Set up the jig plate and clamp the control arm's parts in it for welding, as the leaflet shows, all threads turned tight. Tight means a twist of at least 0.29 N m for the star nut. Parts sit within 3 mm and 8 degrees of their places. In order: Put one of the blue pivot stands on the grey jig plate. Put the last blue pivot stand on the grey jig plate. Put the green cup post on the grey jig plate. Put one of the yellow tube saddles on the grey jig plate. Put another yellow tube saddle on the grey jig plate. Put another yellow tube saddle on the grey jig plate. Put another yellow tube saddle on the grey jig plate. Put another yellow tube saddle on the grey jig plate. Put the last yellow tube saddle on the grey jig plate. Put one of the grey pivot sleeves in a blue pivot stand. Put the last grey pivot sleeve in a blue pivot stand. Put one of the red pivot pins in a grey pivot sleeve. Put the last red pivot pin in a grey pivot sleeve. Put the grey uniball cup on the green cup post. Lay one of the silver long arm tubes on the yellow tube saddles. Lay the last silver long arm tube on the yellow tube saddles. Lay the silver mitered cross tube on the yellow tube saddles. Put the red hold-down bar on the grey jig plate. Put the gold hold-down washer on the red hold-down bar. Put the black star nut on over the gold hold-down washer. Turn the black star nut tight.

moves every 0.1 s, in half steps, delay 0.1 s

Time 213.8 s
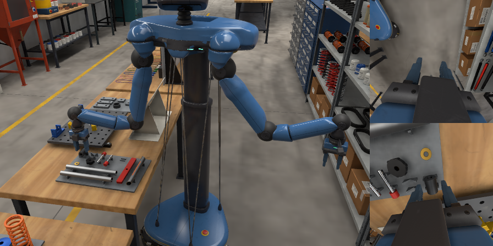C529 R354746625500600500403500524049e430707639 L667723546501600500590499456047e596690574

R500508500
hold
hold
R500498500500500500472
hold
hold
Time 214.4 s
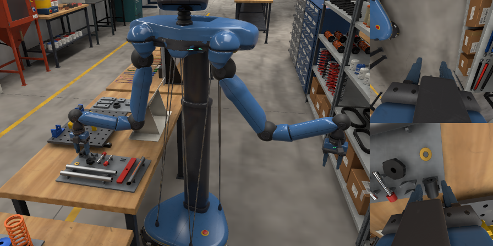C529 R354749625500600500403500524049e431708639 L667723546501600500590499456047e596690574

hold
hold
R500500500
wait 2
R499482502
R494462506
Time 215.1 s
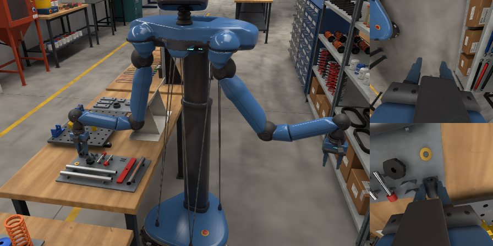C529 R354749625500600500403500524031e431708639 L667723546501600500590499456047e596690574

R475448522501500505500
R455444541501498510500
R439454559503498506500
R429470569506500501500
R427480573508500498500
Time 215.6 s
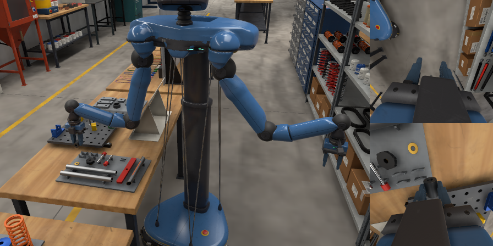C529 R345737634496600501403496523031e422706640 L667723546501600500590499456047e596690574

R427482573506498497500
R428482574506498494500
R428480574505500491500
R429480572506500494500
R427480573505498499500
